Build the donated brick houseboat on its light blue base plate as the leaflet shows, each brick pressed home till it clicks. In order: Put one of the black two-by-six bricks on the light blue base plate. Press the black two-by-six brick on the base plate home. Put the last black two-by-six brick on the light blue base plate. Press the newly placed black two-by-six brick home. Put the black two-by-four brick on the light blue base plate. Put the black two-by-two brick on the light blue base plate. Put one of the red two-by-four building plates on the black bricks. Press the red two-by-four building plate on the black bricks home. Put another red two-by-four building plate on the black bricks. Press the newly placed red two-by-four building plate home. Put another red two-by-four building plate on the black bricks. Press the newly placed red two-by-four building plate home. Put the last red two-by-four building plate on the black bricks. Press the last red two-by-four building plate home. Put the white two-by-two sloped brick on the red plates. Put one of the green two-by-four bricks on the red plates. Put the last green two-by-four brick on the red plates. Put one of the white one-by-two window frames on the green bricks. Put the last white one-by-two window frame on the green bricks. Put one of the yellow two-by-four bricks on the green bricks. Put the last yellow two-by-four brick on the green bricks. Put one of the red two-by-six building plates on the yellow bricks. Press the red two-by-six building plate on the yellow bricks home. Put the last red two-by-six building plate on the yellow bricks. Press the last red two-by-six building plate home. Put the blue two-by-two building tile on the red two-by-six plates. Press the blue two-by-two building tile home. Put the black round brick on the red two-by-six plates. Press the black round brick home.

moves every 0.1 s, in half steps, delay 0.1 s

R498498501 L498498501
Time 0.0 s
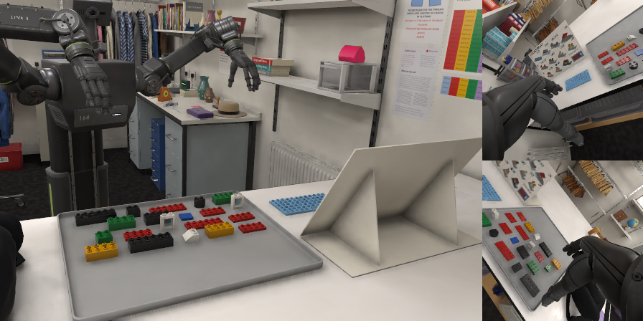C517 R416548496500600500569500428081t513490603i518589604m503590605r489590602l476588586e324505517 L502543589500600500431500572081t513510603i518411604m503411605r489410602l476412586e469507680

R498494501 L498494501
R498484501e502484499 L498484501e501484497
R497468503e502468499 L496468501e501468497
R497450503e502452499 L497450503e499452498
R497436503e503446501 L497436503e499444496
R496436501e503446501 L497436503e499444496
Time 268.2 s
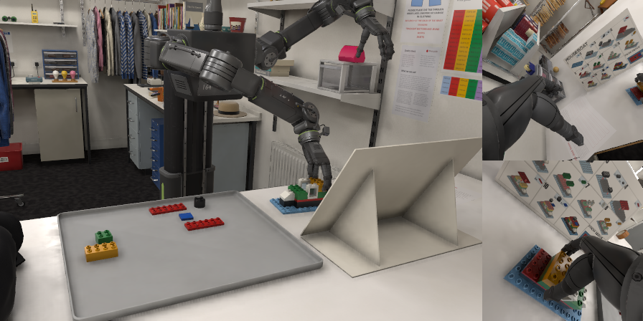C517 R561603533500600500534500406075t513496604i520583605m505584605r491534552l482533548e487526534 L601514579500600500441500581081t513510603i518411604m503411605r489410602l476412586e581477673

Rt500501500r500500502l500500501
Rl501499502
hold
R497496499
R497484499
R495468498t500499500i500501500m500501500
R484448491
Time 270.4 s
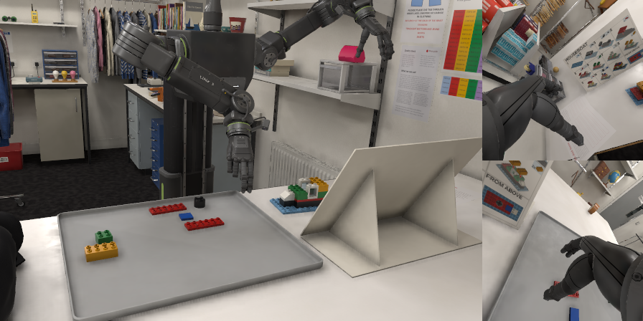C517 R504592494501600500508500400074t513496604i520582605m505582605r492534556l482532550e434512514 L601513579500600500441500581081t513510603i518411604m503411605r489410602l476412586e581478673

R386500426501550502500
R386500426500550500500
R385500428498550501500e448508509
R385502428498548501500e459502509
R387500428499548503500
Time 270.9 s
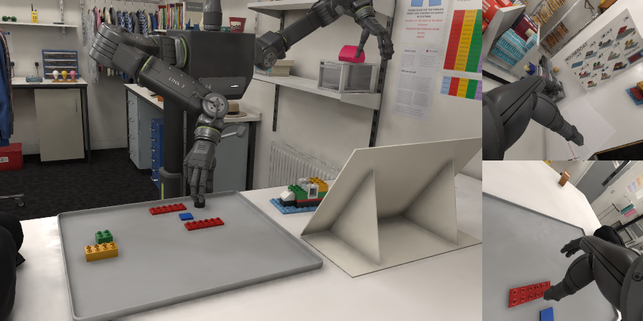C517 R480592478501600501472501404074t513496604i520582605m505582605r492534556l482532550e419514516 L601514579500600500441500581081t513510603i518411604m503411605r489410602l476412586e581478673

R387500428500548500500
R387500428500548500500
R387502428498548501500
R387502428499548503500e494514500
R389506427499550503500e507512497
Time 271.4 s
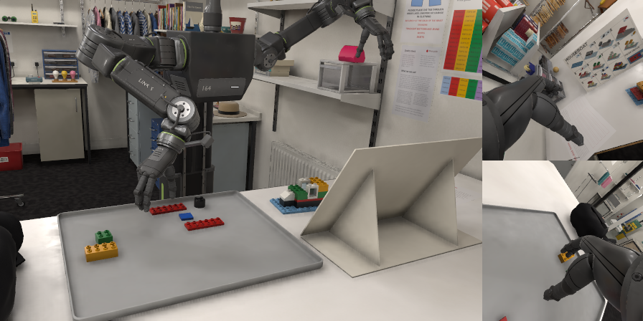C517 R456593462501600501440501420074t513496604i520582605m505582605r492534556l482532550e411516518 L601514579500600500441500581081t513510603i518411604m503411605r489410602l476412586e581478673

R395518431498548501500e519518493
R406536438498546501500
R429552454498540501500
R453560471498534501500
R475558486498524501500
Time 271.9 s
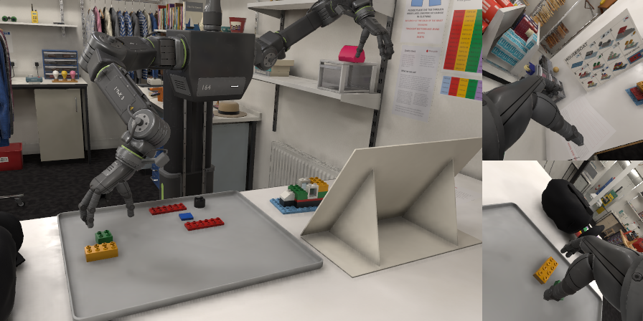C517 R434598447501600501417501445074t513496604i520582605m505582605r492534556l482532550e415521517 L601514579500600500441500581081t513510603i518411604m503411605r489410602l476412586e581478673

R490546495498518501500
R498528501
hold
hold
hold
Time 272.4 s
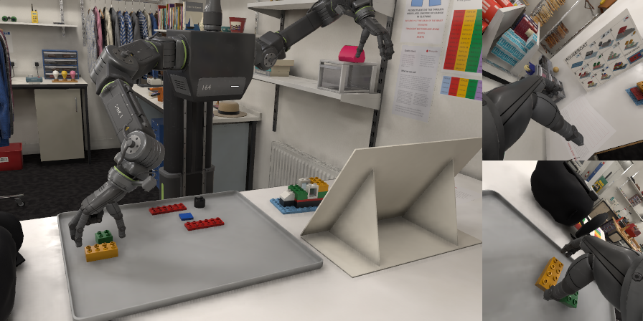C517 R431607445501600500410501456074t513496604i520582605m505582605r492534556l482532550e421528516 L601514579500600500441500581081t513510603i518411604m503411605r489410602l476412586e581478673

hold
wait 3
R501498504
R502498506
hold
hold
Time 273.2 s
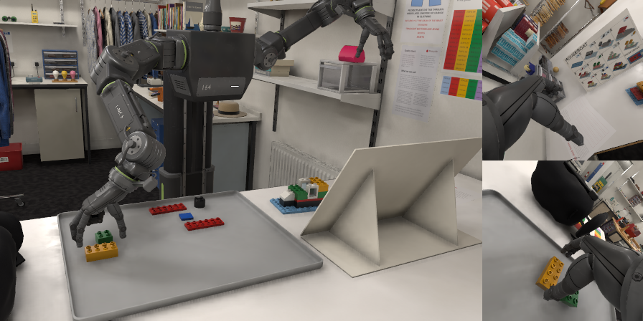C517 R432607445500600500410500456074t513496604i520582605m505582605r492534556l482532550e421528516 L601514579500600500441500581081t513510603i518411604m503411605r489410602l476412586e581478673

hold
R499508503
R500518504
R500526504501500502500
R500526504
R499522503
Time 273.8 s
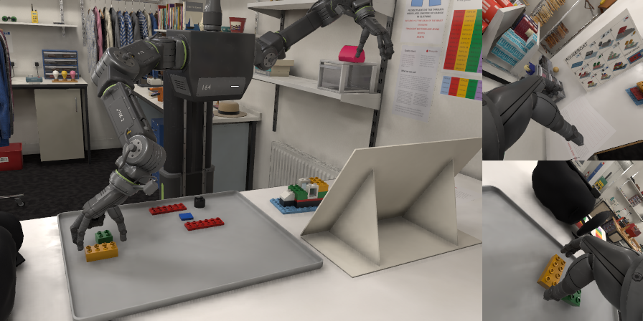C517 R432610445500600500410500456074t513496604i520582605m505582605r492534556l482532550e422529516 L601514579500600500441500581081t513510603i518411604m503411605r489410602l476412586e581478673

R499516503
hold
R500504504
hold
Rt500504500i500496500m500496500
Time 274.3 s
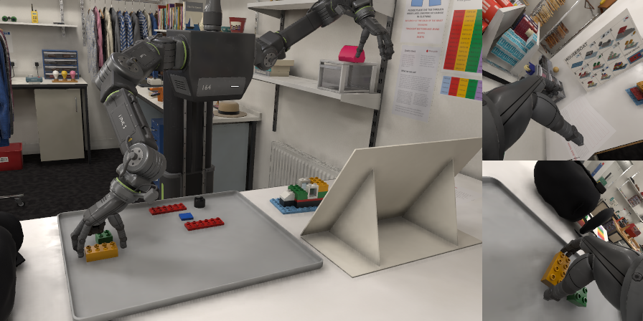C517 R432613445499600500410500456074t513496604i520582605m505582605r492534556l482532550e424532516 L601514579500600500441500581081t513510603i518411604m503411605r489410602l476412586e581478673

Rt500506500i500494500m500494500
Rt500506500i500494500
Rt500506500i500494500m500494500
Rt500506500i500494500m500495500
Rt500502500i500499500m500499500
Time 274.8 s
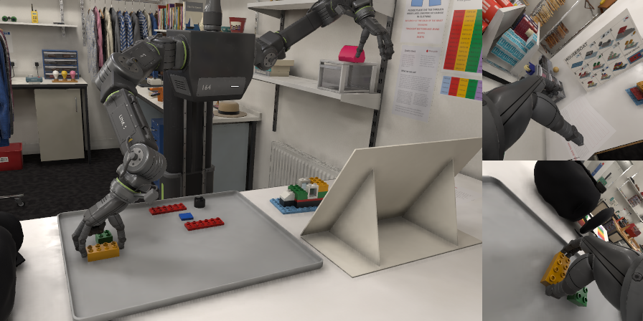C517 R432614446499600500410500456062t513502604i520576605m505576605r492534556l482532550e424532516 L601514579500600500441500581081t513510603i518411604m503411605r489410602l476412586e581478673

Rt500514500i499495500m500495500r500500499l500501499
Rt501526498i499489500m500490499r500500497l500500498
Rt502534495i499484499m500485498
Rt502532495l501500498
Rt502532494i499482499m500483497r500500498l501500498
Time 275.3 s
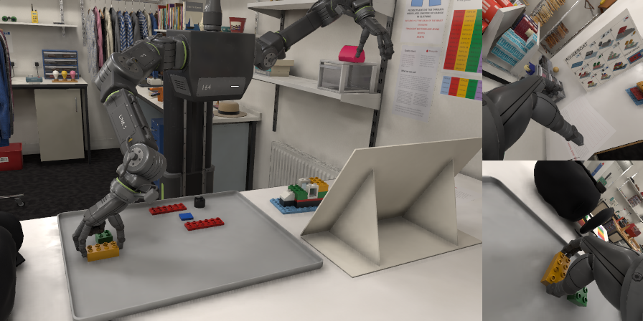C517 R432614446500600500410500456058t512505604i520575605m505575605r492534553l482533548e424532516 L601514579500600500441500581081t513510603i518411604m503411605r489410602l476412586e581478673

Rr500500498
Rr500500498l500500498
hold
R499494503r500500498l500500498
R499482503
R501464502
R504438500500496500500t503532494i498482499r499501498l500501499e481460501
